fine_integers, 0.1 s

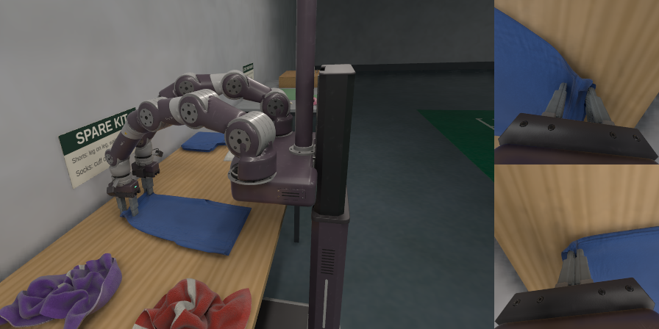R 562 -72 841, 4 1 -100, -100 0 -4, 5. L 574 54 816, 0 0 -100, 100 0 0, 38. Base. Camera -124 928 1401, 24 -89 -38, -97 -24 -5
56240,-7225,84051,-21930,21993,-339,451,57353,5422,81633,22194,22180,33,3765,0,0,0

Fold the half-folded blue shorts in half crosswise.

56260,-7224,84045,-21931,22007,-330,0,57447,5430,81332,22138,22124,39,3065,2,-2,0
